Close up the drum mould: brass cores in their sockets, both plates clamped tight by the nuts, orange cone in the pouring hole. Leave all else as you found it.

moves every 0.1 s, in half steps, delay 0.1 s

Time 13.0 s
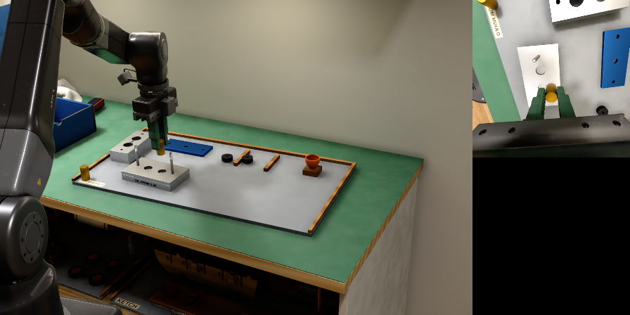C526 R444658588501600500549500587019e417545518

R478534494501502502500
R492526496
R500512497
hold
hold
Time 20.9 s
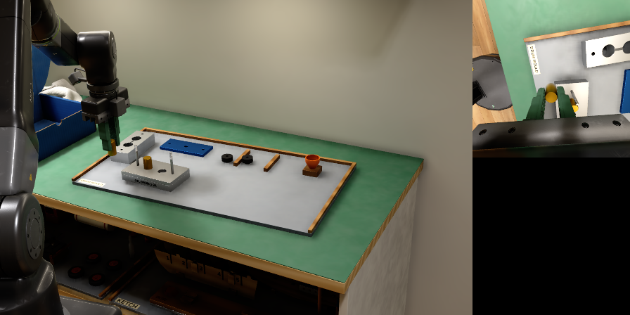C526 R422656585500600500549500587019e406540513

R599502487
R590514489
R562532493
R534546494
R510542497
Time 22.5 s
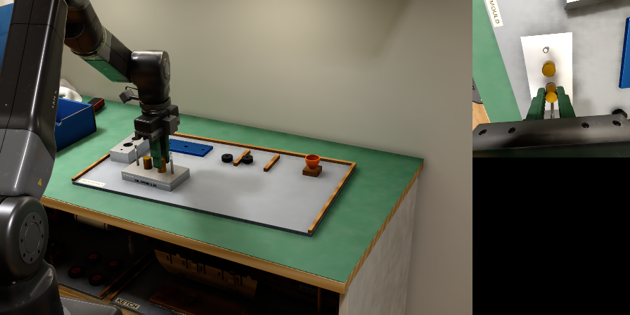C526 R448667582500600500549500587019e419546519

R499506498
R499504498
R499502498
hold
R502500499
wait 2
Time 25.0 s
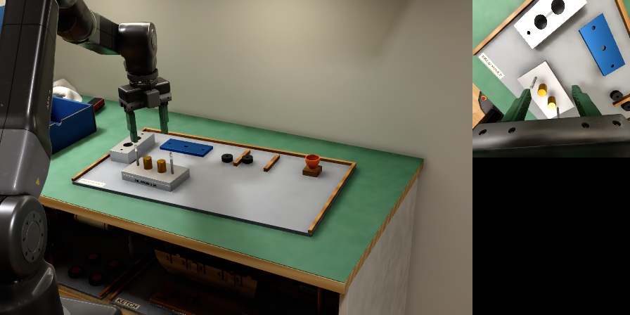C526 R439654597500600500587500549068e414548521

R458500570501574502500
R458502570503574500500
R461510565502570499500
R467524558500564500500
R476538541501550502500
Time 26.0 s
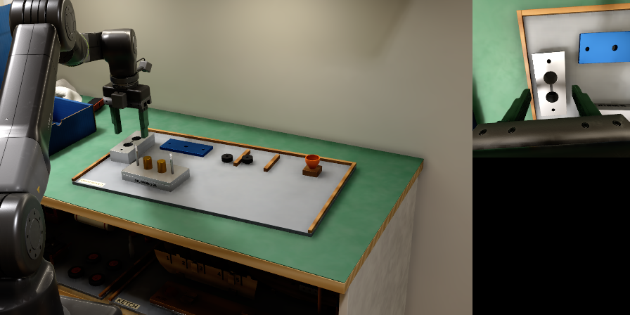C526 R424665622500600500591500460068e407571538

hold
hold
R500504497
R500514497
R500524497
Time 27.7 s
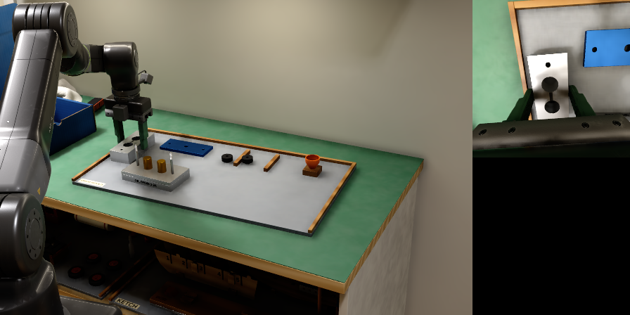C526 R424673622500600500591500460053e407574540

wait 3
R500484497
R502466496500498500500
R504440492502480499500
R508420481503460500500
R516416465500440500500
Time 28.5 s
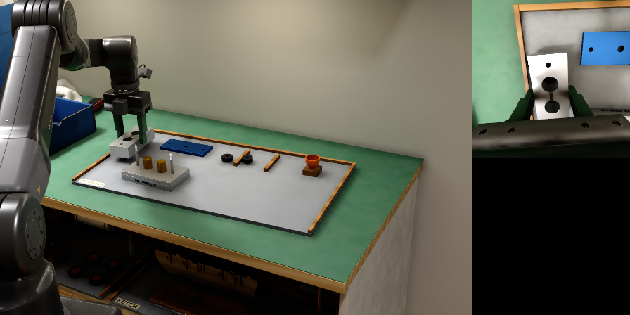C526 R425667622500600500594500465054e407570538

R527424449500428500500
R533442434500422500500
R536456425500420500500
R539468420499420498500
R539472420500420500500
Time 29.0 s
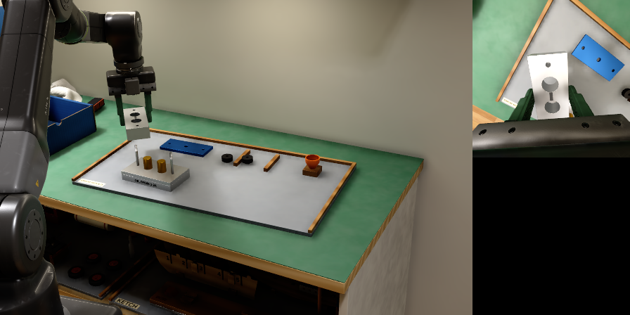C526 R432651608500600500596500529054e411552526

R538474418500420500500
R538480421499426498500
R531500436499442498500
R524520452500460500500
R512528473500480500500
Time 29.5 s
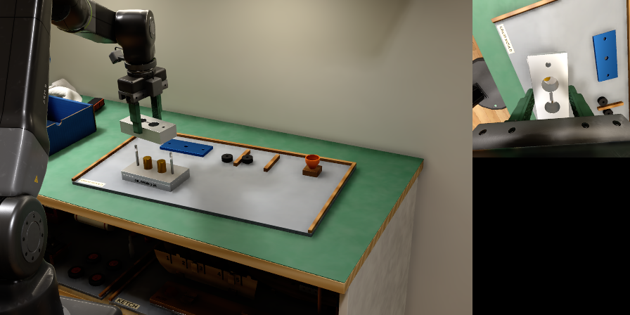C526 R442647588500600500557500582054e415540513

R504522489
R499510498
R499500498500500500500
hold
hold
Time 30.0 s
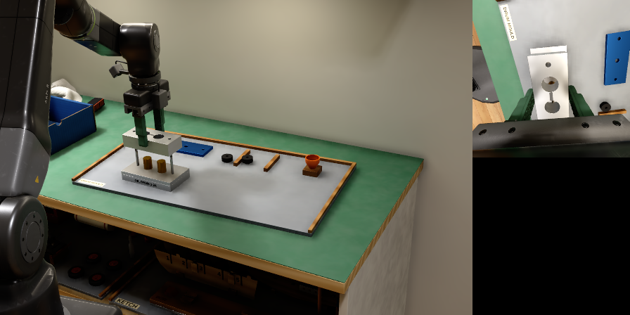C526 R443652585500600500550500587054e416540513

R500498497
R499502498500498500500
R499506498
R499508498
R500508497
R500506497
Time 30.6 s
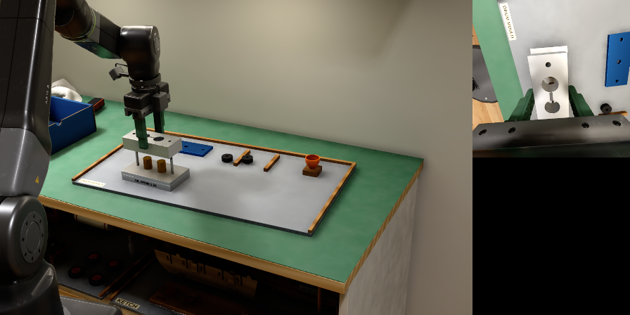C526 R443654585500600500549500587054e416541514

R500506497
R500506497
R500506497
R500506500
R500506500
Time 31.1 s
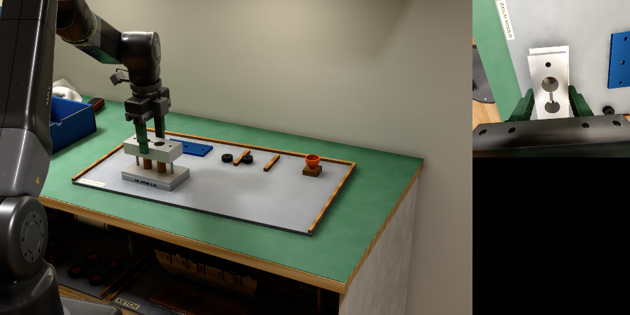C526 R443657585500600500549500587054e416542515

R499508498
R500508497
R500508497
R500506497
R499506498
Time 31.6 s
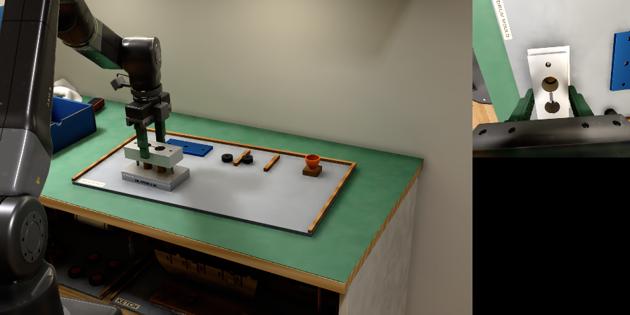C526 R443660585500600500549500587054e417544517

R499506498
R500506497
R502506499
R502506499
R499508498
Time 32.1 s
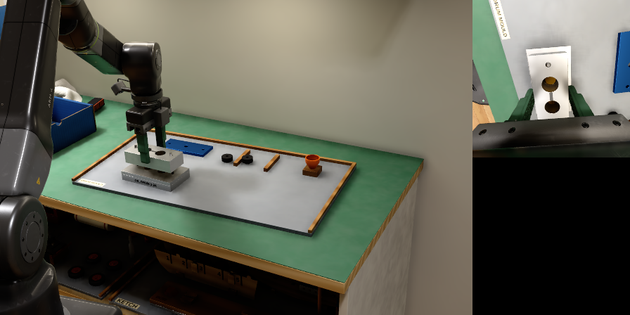C526 R443663585500600500549500587054e417545518

R499508498
R500506497
R500506497
R500506497
R499504498
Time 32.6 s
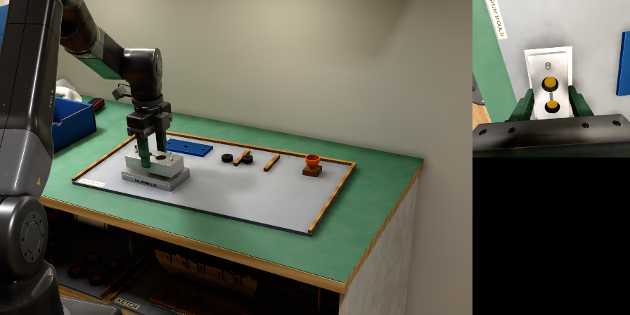C526 R443666585500600500549500587054e417546519

R499500498
hold
hold
R500500497500500500513
hold
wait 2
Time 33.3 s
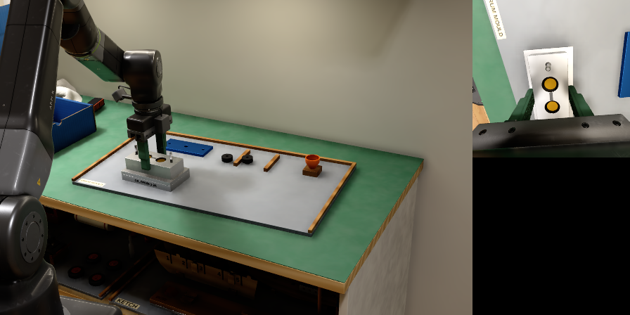C526 R443667585500600500549500587056e417547520

hold
hold
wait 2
R502486499
R501470502
R507454515
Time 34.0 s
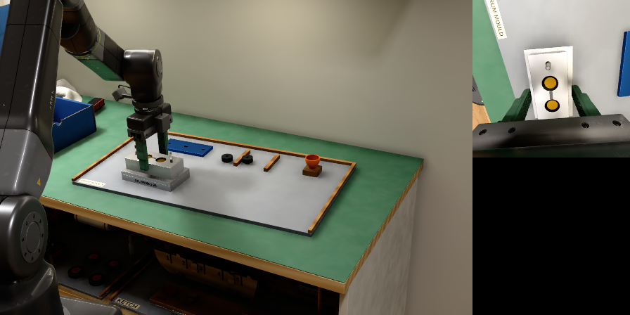C526 R443666585500600500549500587067e417546520

R513450533
R526472561500498500500
R534498584500496500500
R538514596500496500500
R540514598
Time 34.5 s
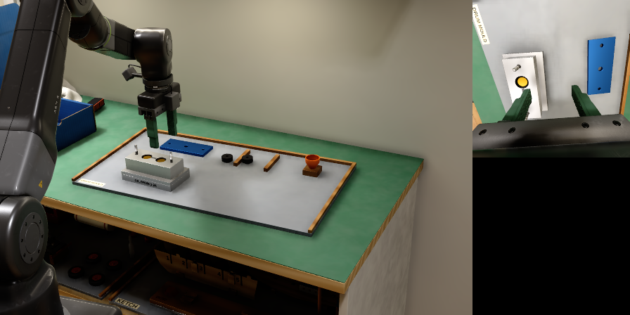C526 R449659600500600500547500588067e419551524

R539512594502496499500
R536516586
R525528566
R517538542501498502500
R509534521
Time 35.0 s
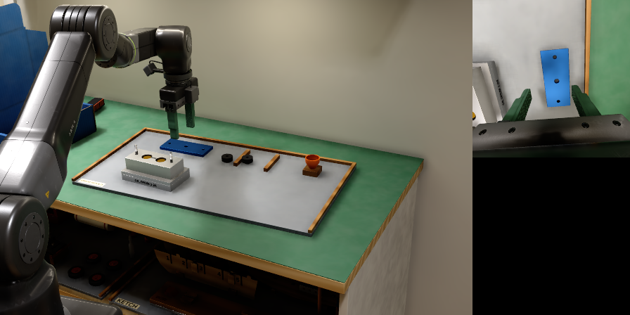C526 R458665622500600499545501589067e425576539

R504524505
R499512498502500499500
hold
hold
hold
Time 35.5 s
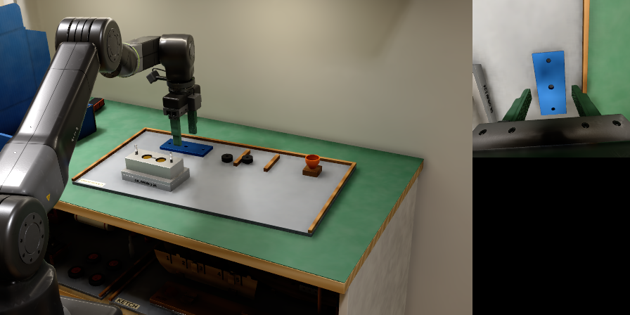C526 R458670624500600500544500590067e425582542

R500506497
R500514497
R500522497
R500524497
R499520498
R500514500
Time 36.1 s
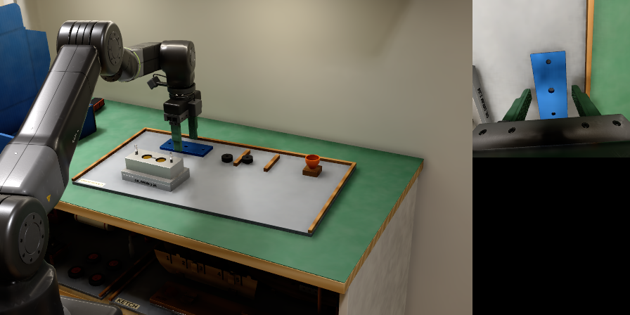C526 R458674624500600500544500590067e426584542

hold
hold
R500498497
hold
R500498497500500500477
hold
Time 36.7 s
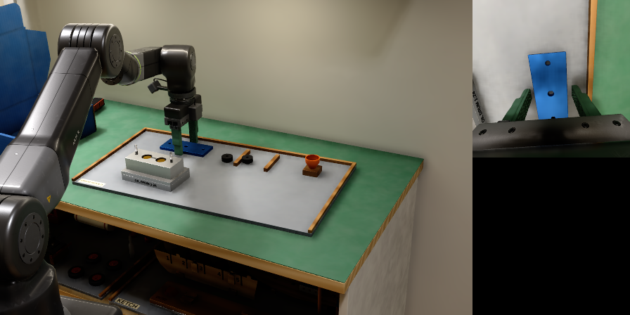C526 R458677624500600500544500590067e426585543

R499498498
hold
hold
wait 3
R500484497
R499466496
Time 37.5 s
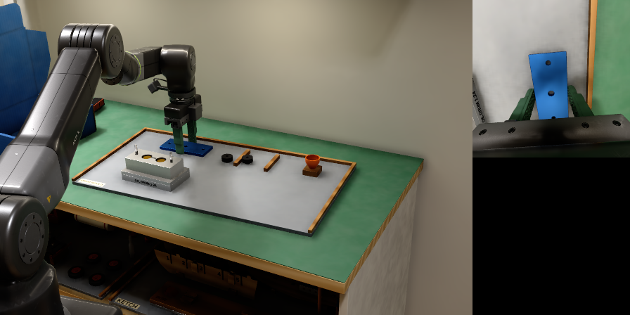C526 R458676624500600500544500590054e426585543

R496440488
R489424473500502500500
R477424444500504500500
R468436419500504500500
R463448402500504500500
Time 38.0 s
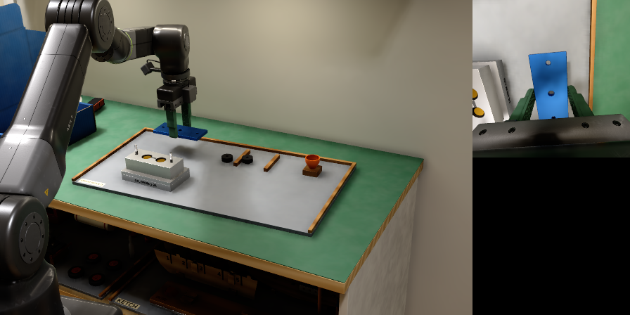C526 R455661616500600500546500589054e424571537

R461456399
R461460399498504501500
R463464405
R470488422498502501500
R477512444498502501500
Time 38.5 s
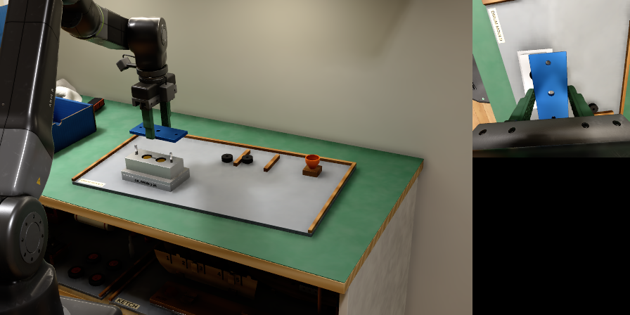C526 R445650590500600500548500587054e418544517

R487526470
R496524488
R500514497
hold
hold
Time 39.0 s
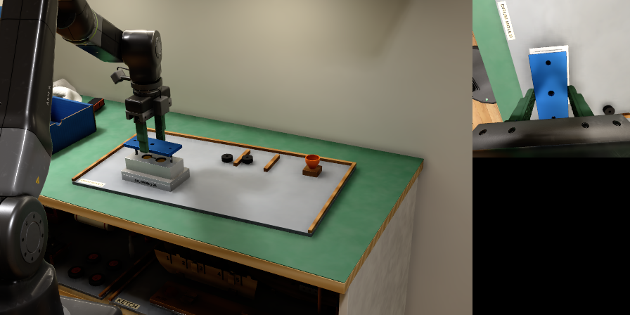C526 R443656585499600499549501587054e417542515

hold
R500500497
R499504498
R499506498
R499508498
R500508497
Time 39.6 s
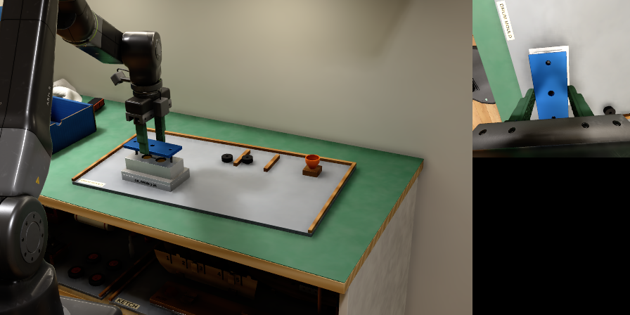C526 R443657585499600500549501587054e417542515

R500510497
R502508499
R502508499
R499508498
R499508498
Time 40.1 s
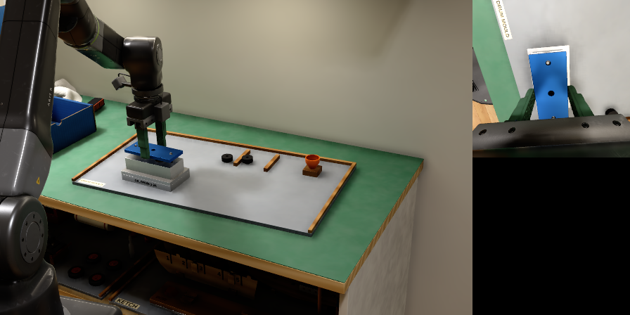C526 R443660585499600500549501587054e417544517

R499508498
R500508497
R500508497
R500506497
hold
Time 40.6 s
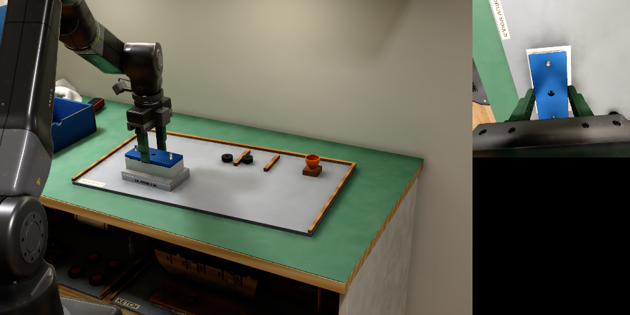C526 R443663585499600500549501587054e417545518

R499500498
hold
hold
R500500500500500500513
hold
R500500497
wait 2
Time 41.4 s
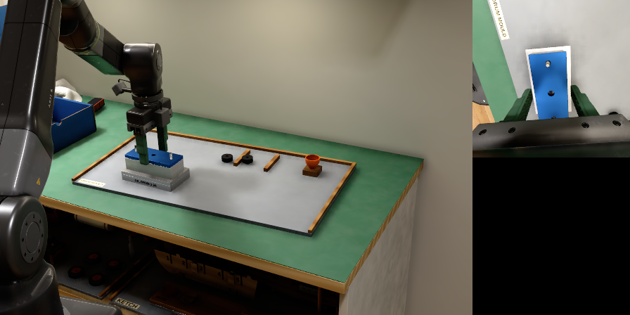C526 R443663585500600500549500587067e417545518

hold
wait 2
R500484500500500500475
R503468500
R520452507
R545450516
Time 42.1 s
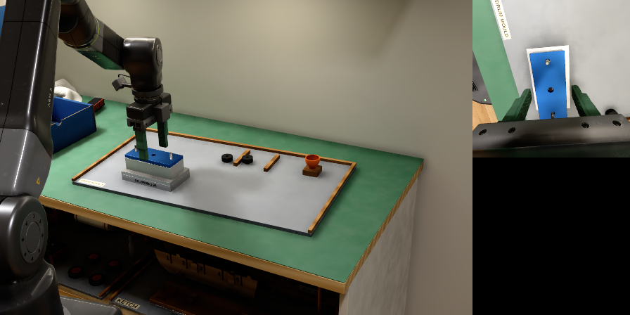C526 R443660585500600500549501587067e417544517

R573474530
R593506540500502500500
R601522543
R601524543502502499500
R600524542
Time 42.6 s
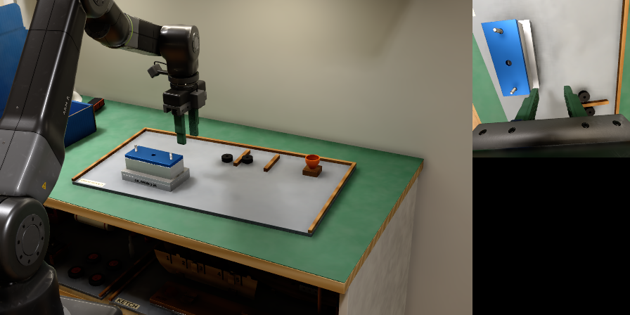C526 R466657595499600499550501587042e427551522

R593528540
R571536531
R547544519502502499500
R522538509
R507528502
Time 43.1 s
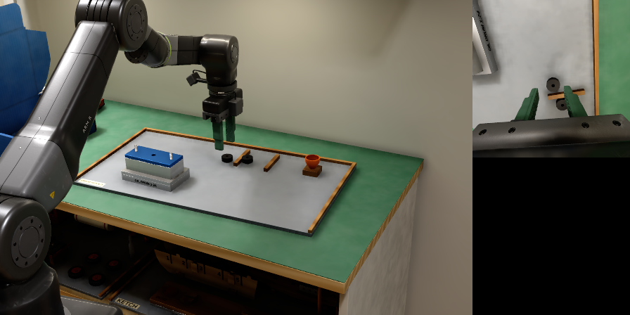C526 R484666603499600500551500586042e439569531

R500514500
hold
hold
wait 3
R496498498
hold
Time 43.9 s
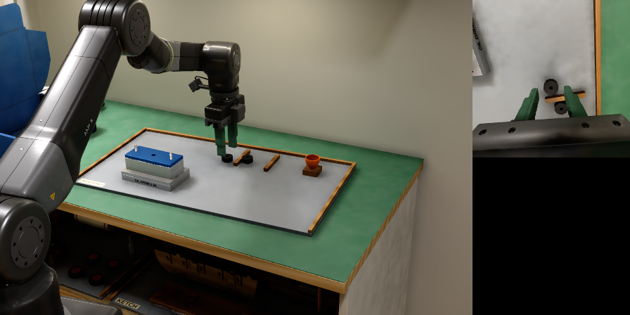C526 R485670604500600500551500586042e440571532

hold
hold
R499504498
R499512498
R499520498
R499524498
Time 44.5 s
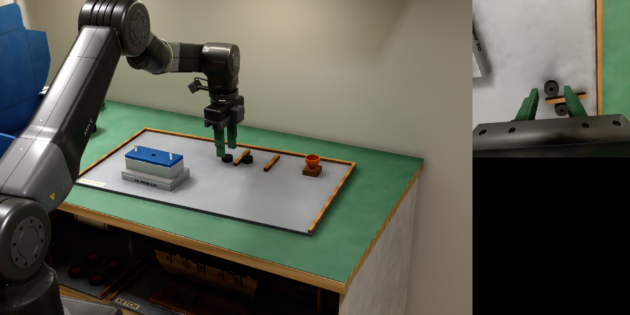C526 R485670604500600500551500586042e440572532

R499520498
R500514500
hold
R500500497
hold
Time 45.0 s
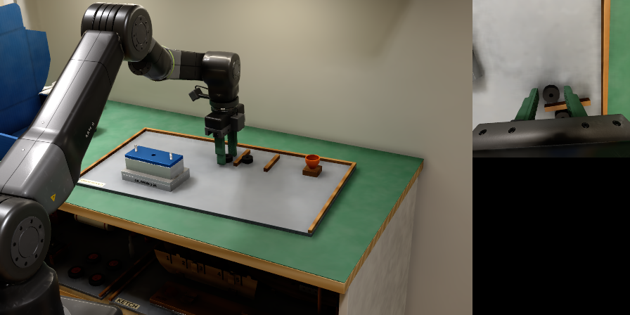C526 R485676604500600500551500586042e441574534

hold
R499498498500500500479
hold
hold
hold
hold
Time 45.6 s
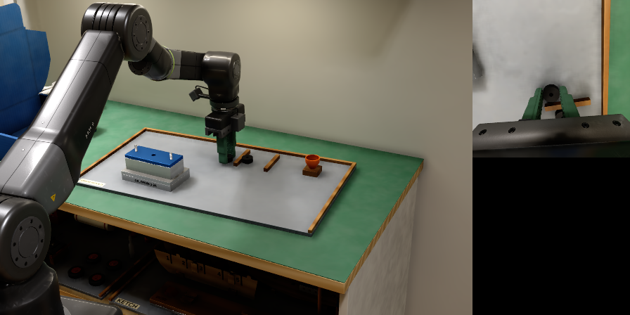C526 R485676604500600500551500586027e441574534

hold
hold
R499498498500500500490
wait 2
R499484498
R496466498
R486442495500492500500
R471428492500480500500
R441430485500464500500
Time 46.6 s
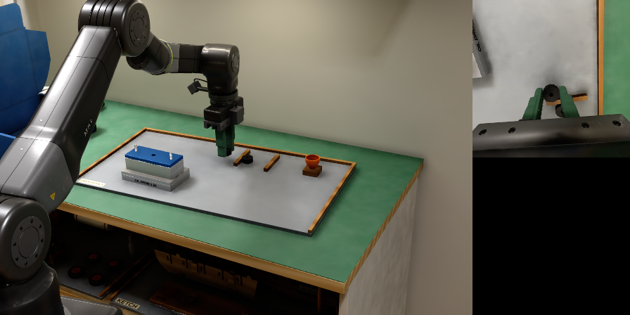C526 R485671603500600500551500586026e440570532

R413446478500452500500
R396458476500444500500
R394464473500442500500
R394468473500442500500
R392468474500444500500
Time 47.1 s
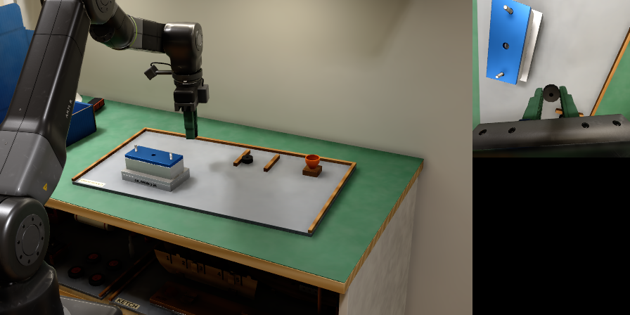C526 R462655598500600500508500600026e426553524

R392468474500444500500
R401474475500448500500
R421496480498462501500
R443518485498476501500
R470530493500488500500
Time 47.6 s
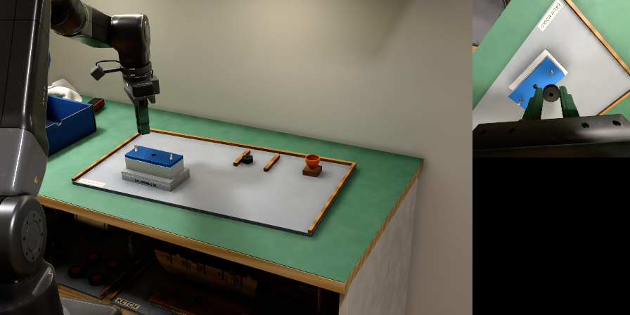C526 R436650592500600500462500592026e413542516

R489526496
R499514496
hold
hold
hold
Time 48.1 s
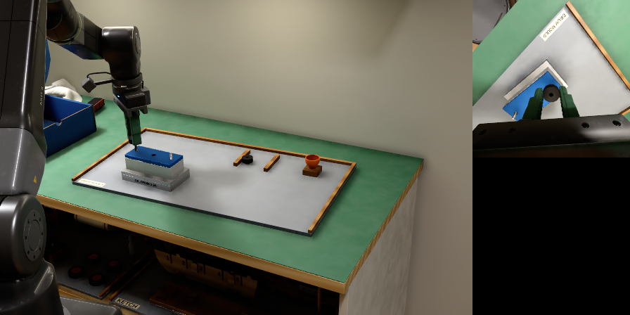C526 R432655591500600500457500590026e411543517

hold
hold
R502500499
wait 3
R502500499
R502502499
R500506497
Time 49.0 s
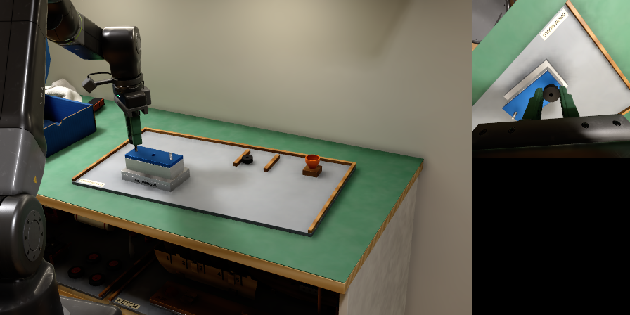C526 R432655591500600500457500590026e411544517

R500508497
R500508497
R500508497
R499508498
R499508498
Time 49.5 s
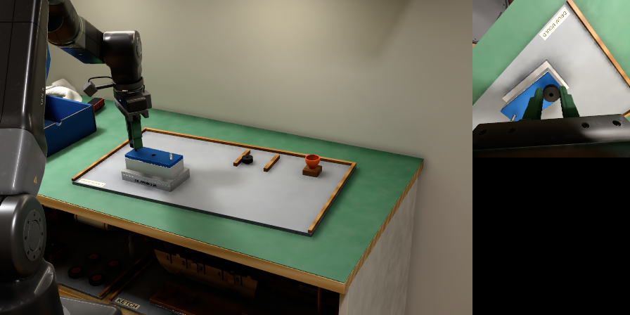C526 R432658591500600500457500590026e411544518

R502506499
R500504497
R500502497
R500498497
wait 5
R500498497500546500500
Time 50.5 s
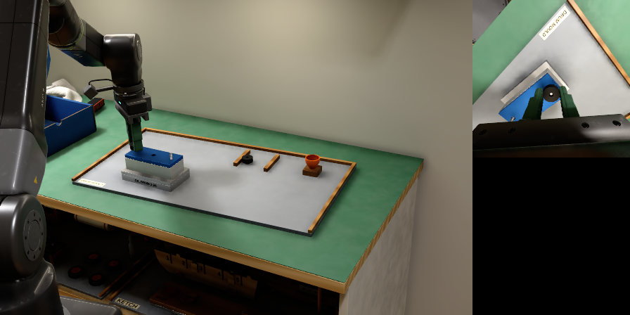C526 R432659591500600500457500590026e411545519

R500498497500594500500
R500498497500612500500
R500498497501614502500
R502498499501614502500
R502498499500614500500
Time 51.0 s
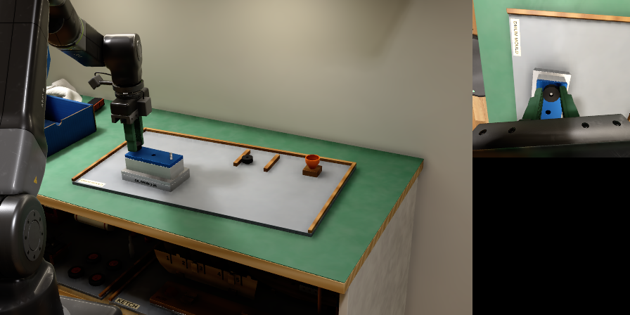C526 R432659591500600500540500592026e411545519

R502498499500614500500
R502498499501614502500
R502498499500616500500
R502498499500616500500
R502498499500614500500
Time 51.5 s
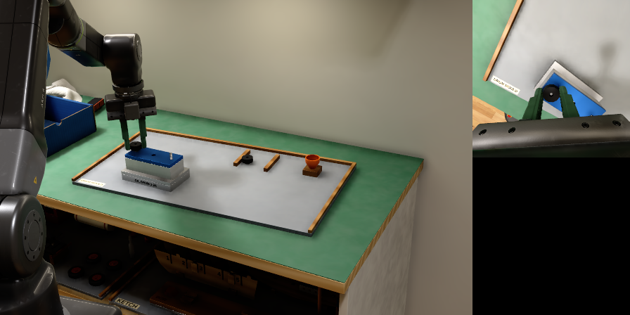C526 R432659591500600500599500511026e411545519

R502498499500614500500
R502498499500614500500
R502498499501614502500
R502498499501614502500
R502498499500614500500
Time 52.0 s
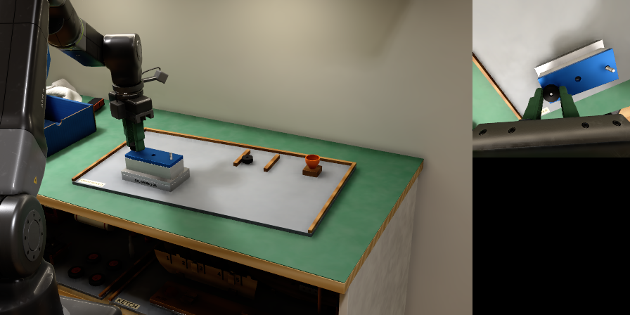C526 R432659591500600499559499420026e411545519

R502498499500616500500
R502498499503616500500
R502498499502614499500
R502498499500614500500
R502500499500614500500
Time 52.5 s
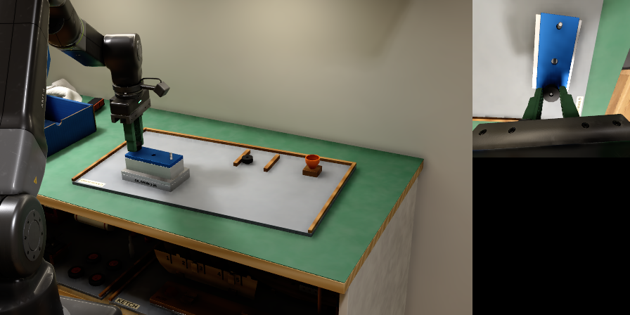C526 R432659591500600499460499409026e411545519

R502500499502614499500
R502500499502614499500
R502500499500608500510
R500500497500568500507
R500500497502526499500
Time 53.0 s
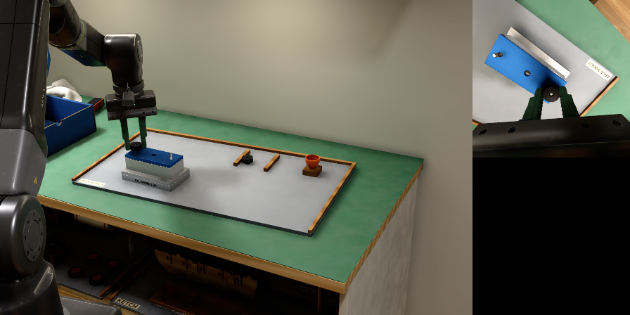C526 R432659591500600499401500484026e411546519

hold
hold
hold
hold
hold
R502498499
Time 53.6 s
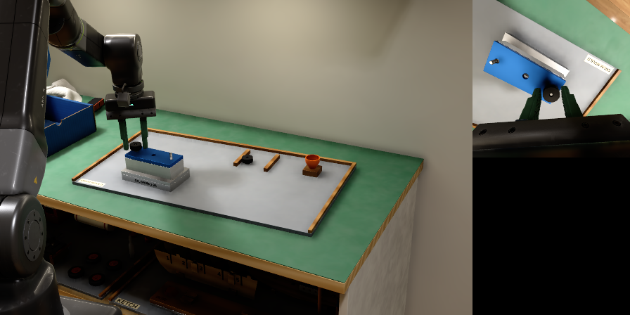C526 R432660591500600500401500489033e411545519

hold
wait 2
R500498497500454500500
R500498497500410500500
R499498498500392500500
R499498498500390500500
